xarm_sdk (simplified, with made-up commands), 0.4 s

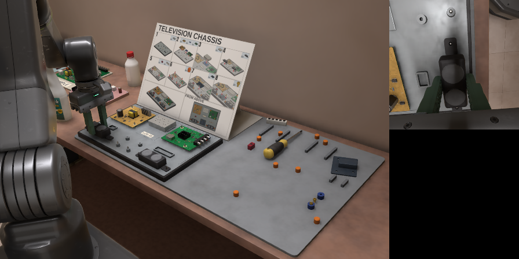R 416 346 753, 0 0 -100, -100 0 0, 32. Base. Camera -167 -620 1355, 61 61 -50, 68 -73 -7
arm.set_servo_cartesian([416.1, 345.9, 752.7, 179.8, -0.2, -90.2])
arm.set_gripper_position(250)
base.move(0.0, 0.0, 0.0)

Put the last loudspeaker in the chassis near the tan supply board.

arm.set_servo_cartesian([416.4, 346.0, 744.6, 179.8, -0.1, -90.2])
arm.set_gripper_position(205)
base.move(-0.1, 0.1, 0.0)
